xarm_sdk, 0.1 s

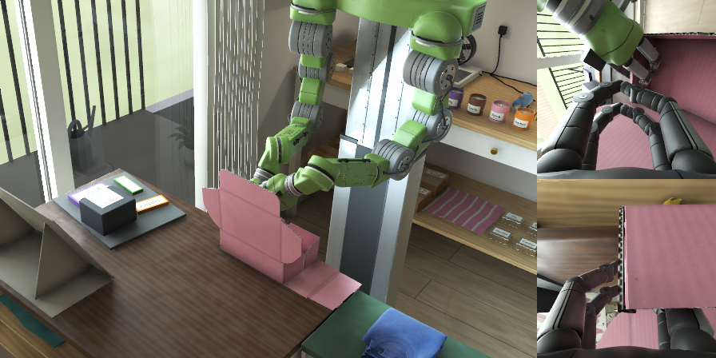R 499 -114 918, 67 0 -75, 1 100 0, 3, tips 19 -10 143, 18 10 144, -18 9 143, -18 -10 144. L 499 -56 1024, 5 -74 -67, 5 67 -74, 0, tips 18 -2 142, 18 -9 148, -18 -10 148, -18 -2 143. Base. Camera 1646 826 1968, -69 -51 -51, -62 79 5
right.set_servo_cartesian([499.4, -114.5, 918.0, 179.8, 41.8, 179.5])
right.set_gripper_position(23)
right.move_thumb(18.9, -9.8, 143.4)
right.move_index(18.4, 9.5, 143.6)
right.move_middle(-18.4, 8.9, 143.1)
right.move_ring(-18.4, -10.3, 143.7)
left.set_servo_cartesian([499.2, -56.3, 1023.9, -132.0, 4.0, -179.6])
left.set_gripper_position(0)
left.move_thumb(18.4, -1.9, 142.2)
left.move_index(18.4, -9.2, 148.0)
left.move_middle(-18.4, -10.0, 148.0)
left.move_ring(-18.4, -2.2, 142.6)
base.move(0.0, 0.0, 0.0)

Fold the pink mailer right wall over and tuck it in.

right.set_servo_cartesian([500.8, -113.8, 918.2, 179.8, 41.8, 179.5])
right.set_gripper_position(0)
right.move_thumb(19.4, -6.9, 142.0)
right.move_index(18.4, 4.5, 141.6)
right.move_middle(-18.4, 1.3, 139.6)
right.move_ring(-18.4, -4.4, 141.2)
left.set_servo_cartesian([487.2, 2.2, 1031.6, -132.0, 1.4, -180.2])
left.set_gripper_position(269)
left.move_thumb(18.4, 33.6, 147.2)
left.move_index(18.4, -36.6, 146.9)
left.move_middle(-18.4, -36.8, 146.9)
left.move_ring(-18.4, 36.2, 147.0)
base.move(0.1, -0.1, 0.0)
